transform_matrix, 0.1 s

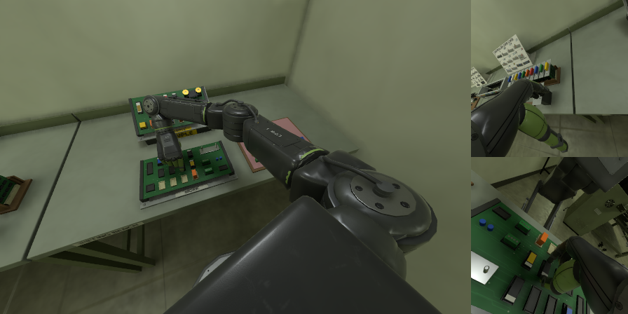R 499 -90 37, 0 1 -100, -96 28 0, 16, tips 15 26 125, 15 69 125, 7 45 63, -10 42 56, -22 41 51. L 438 380 262, -1 -1 -100, -98 -20 1, 96, tips 15 12 123, 21 -106 124, 4 -106 125, -13 -107 122, -28 -104 102. Base. Head -36 51. Camera 84 -43 525, 51 -38 -77, -59 -80 0
right matrix: -0.275 -0.961 0.004 0.499 -0.961 0.275 0.015 -0.090 -0.015 0.000 -1.000 0.037; gripper: 0.016; thumb: 0.015 0.026 0.125; index: 0.015 0.069 0.125; middle: 0.007 0.045 0.063; ring: -0.010 0.042 0.056; little: -0.022 0.041 0.051
left matrix: 0.199 -0.980 -0.006 0.438 -0.980 -0.199 -0.005 0.380 0.004 0.007 -1.000 0.262; gripper: 0.096; thumb: 0.015 0.012 0.123; index: 0.021 -0.106 0.124; middle: 0.004 -0.106 0.125; ring: -0.013 -0.107 0.122; little: -0.028 -0.104 0.102
base: 0.000 0.000 0.000
head: -0.637 0.884

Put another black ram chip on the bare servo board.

right matrix: -0.276 -0.961 0.006 0.499 -0.961 0.276 0.015 -0.090 -0.016 -0.001 -1.000 0.031; gripper: 0.001; thumb: 0.015 0.035 0.122; index: 0.016 0.060 0.123; ring: -0.010 0.042 0.057; little: -0.021 0.041 0.051
left matrix: 0.199 -0.980 -0.005 0.437 -0.980 -0.199 -0.004 0.380 0.003 0.006 -1.000 0.262
